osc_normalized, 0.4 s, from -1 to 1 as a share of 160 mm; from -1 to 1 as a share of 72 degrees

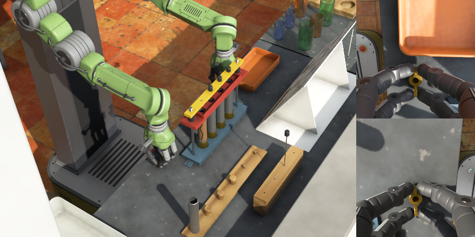R 466 -211 734, 0 0 -100, -100 2 0, 2, tips 18 -9 147, 18 9 147, -18 9 147, -18 -9 147. L 458 181 735, 0 0 -100, 100 -2 0, 2, tips 18 9 147, 18 -9 147, -18 -9 147, -18 10 146. Base. Camera 1269 -1147 2147, -43 56 -71, 82 56 -6

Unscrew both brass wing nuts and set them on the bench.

[0.000, 0.003, 0.063, 0.000, 0.001, -0.007, 0.64, 0.000, -0.080, 0.001, 0.000, 0.078, 0.002, 0.000, 0.078, 0.002, 0.000, -0.079, 0.002, 0.000, 0.005, 0.082, 0.000, 0.000, 0.000, 0.64, 0.000, 0.079, 0.002, 0.000, -0.079, 0.002, 0.000, -0.079, 0.002, 0.000, 0.079, 0.002, 0.000, 0.000, 0.000]
